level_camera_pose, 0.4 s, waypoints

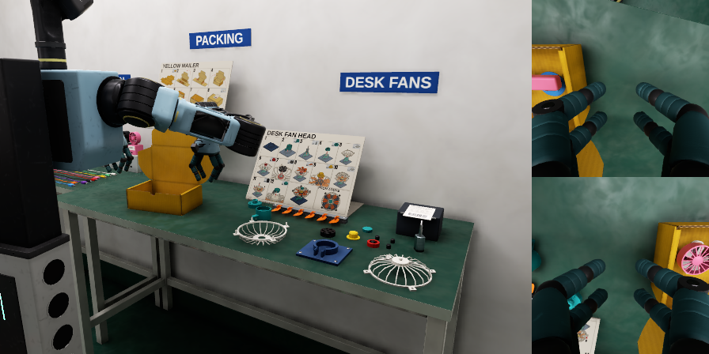R -201 318 1289, -1 100 0, -95 -1 33, 30, tips 19 -23 131, 19 23 131, -19 23 131, -19 -23 131. L -558 319 1417, 0 100 -1, -94 1 35, 30, tips 19 23 131, 19 -23 131, -19 -23 131, -19 23 131. Base. Camera 455, 0 24 97, 100 0 0
R450579572499600500405499533030t500500500i500500500m500500500r500500500 L361580604500600499406501535030t500500500i500500500m500500500r500500500 B500500500

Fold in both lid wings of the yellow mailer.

R453575575477597489403476492030 L359575608511597477430524567030
